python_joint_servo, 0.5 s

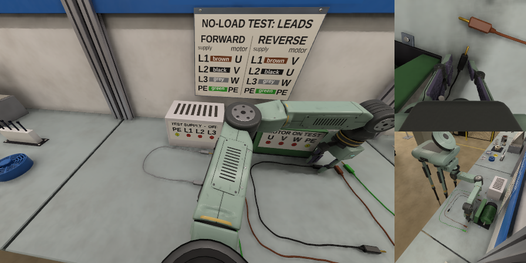R joints 6 104 90 82 82 94 165, 642 -421 21, 10 3 -99, -95 -30 -10, 34. Torso joints 588. Base. Head 7 40. Camera 240 10 477, 76 9 -64, 12 -99 0
arm.servo_j([0.100, 1.812, 1.564, 1.428, 1.433, 1.637, 2.878])
arm.gripper.move(0.034)
torso.move(0.588)
base.move(0.000, 0.000, 0.000)
head.move(0.121, 0.693)

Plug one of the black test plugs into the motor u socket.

arm.servo_j([0.101, 1.811, 1.565, 1.428, 1.433, 1.636, 2.878])
arm.gripper.move(0.000)
